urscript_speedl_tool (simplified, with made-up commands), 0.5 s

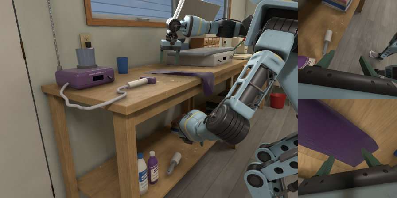R 115 130 1230, -11 97 20, -97 -7 -23, 85. L 215 534 959, 28 77 56, 89 1 -46, 78. Camera 1064, -1 28 96, 100 4 0

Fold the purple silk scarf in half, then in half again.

right: speedl(in_tool([0.061, -0.058, -0.016, 0.06, 0.34, 0.63]), a=5)
right: rq_move(66)
left: speedl(in_tool([0.000, 0.000, 0.000, 0.00, 0.00, 0.00]), a=5)
left: rq_move(74)
